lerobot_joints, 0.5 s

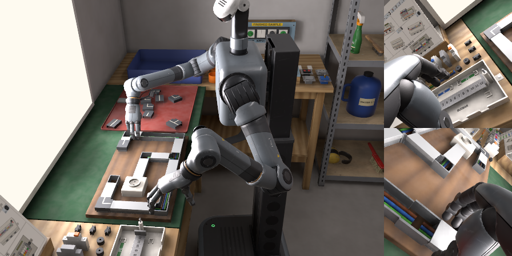R joints 23 52 -33 109 83 -69 -48, 496 -156 850, 0 0 -100, 7 100 0, 48, tips 16 13 123, 26 79 125, 6 78 125, -13 42 58. L joints -25 29 55 140 65 -99 -9, 297 504 1024, 0 0 -100, -100 0 0, 96, tips 17 13 122, 29 -106 123, 6 -107 125, -18 -107 121. Torso joints 674. Base. Camera 216 1361 1839, 1 -84 -54, -100 1 -4
{"right_j1.pos": 22.9, "right_j2.pos": 51.9, "right_j3.pos": -32.8, "right_j4.pos": 109.2, "right_j5.pos": 82.7, "right_j6.pos": -69.2, "right_j7.pos": -48.0, "right_grip.pos": 50, "right_thumb_x.pos": 16.1, "right_thumb_y.pos": 13.4, "right_thumb_z.pos": 123.5, "right_index_x.pos": 26.4, "right_index_y.pos": 78.6, "right_index_z.pos": 124.8, "right_middle_x.pos": 5.6, "right_middle_y.pos": 78.1, "right_middle_z.pos": 125.2, "right_ring_x.pos": -13.4, "right_ring_y.pos": 41.6, "right_ring_z.pos": 58.3, "left_j1.pos": -24.9, "left_j2.pos": 29.1, "left_j3.pos": 55.4, "left_j4.pos": 140.1, "left_j5.pos": 64.8, "left_j6.pos": -98.5, "left_j7.pos": -9.5, "left_grip.pos": 100, "left_thumb_x.pos": 16.9, "left_thumb_y.pos": 12.7, "left_thumb_z.pos": 122.0, "left_index_x.pos": 29.1, "left_index_y.pos": -106.0, "left_index_z.pos": 123.5, "left_middle_x.pos": 5.6, "left_middle_y.pos": -106.9, "left_middle_z.pos": 124.6, "left_ring_x.pos": -18.0, "left_ring_y.pos": -107.0, "left_ring_z.pos": 121.0, "t1.pos": 673.7, "forward.pos": 0.0, "left.pos": 0.0, "turn_left.pos": 0.0}

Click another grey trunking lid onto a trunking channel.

{"right_j1.pos": 23.1, "right_j2.pos": 52.4, "right_j3.pos": -32.2, "right_j4.pos": 110.0, "right_j5.pos": 83.2, "right_j6.pos": -69.8, "right_j7.pos": -47.3, "right_grip.pos": 55, "right_thumb_x.pos": 17.1, "right_thumb_y.pos": 12.4, "right_thumb_z.pos": 123.5, "right_index_x.pos": 27.1, "right_index_y.pos": 80.5, "right_index_z.pos": 124.8, "right_middle_x.pos": 5.6, "right_middle_y.pos": 81.5, "right_middle_z.pos": 124.2, "right_ring_x.pos": -13.3, "right_ring_y.pos": 40.1, "right_ring_z.pos": 65.9, "left_j1.pos": -24.9, "left_j2.pos": 29.1, "left_j3.pos": 55.4, "left_j4.pos": 140.1, "left_j5.pos": 64.8, "left_j6.pos": -98.5, "left_j7.pos": -9.5, "left_grip.pos": 100, "left_thumb_x.pos": 16.8, "left_thumb_y.pos": 12.7, "left_thumb_z.pos": 122.0, "left_index_x.pos": 29.1, "left_index_y.pos": -106.0, "left_index_z.pos": 123.5, "left_middle_x.pos": 5.6, "left_middle_y.pos": -106.9, "left_middle_z.pos": 124.6, "left_ring_x.pos": -18.0, "left_ring_y.pos": -107.0, "left_ring_z.pos": 121.0, "t1.pos": 673.7, "forward.pos": 0.0, "left.pos": 0.0, "turn_left.pos": 0.0}
